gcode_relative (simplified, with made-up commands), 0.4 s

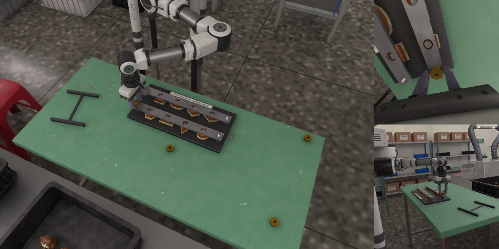R 635 0 63, -2 0 -100, 95 -31 -2, 36. Base. Camera 1381 355 1023, -57 -11 -81, -19 98 0

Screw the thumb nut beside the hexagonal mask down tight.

G91 G1 X0.0 Y0.0 Z0.0 A0.0 B0.0 C0.0 S0.2
